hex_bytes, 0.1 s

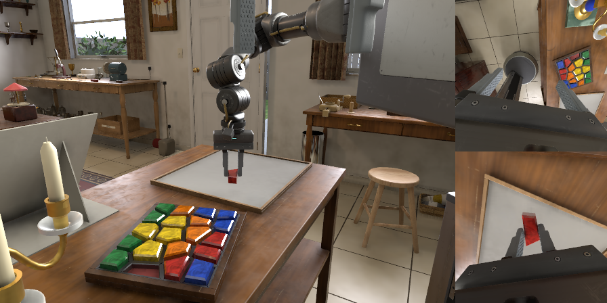R 14 328 872, -1 100 -1, -100 -1 -6, 29. L 55 -12 286, 0 100 0, -64 0 77, 110. Base. Camera 406, 0 29 96, 100 0 0

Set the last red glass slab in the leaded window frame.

90885E7DE8067F594BFFF800800800800800800000800800800
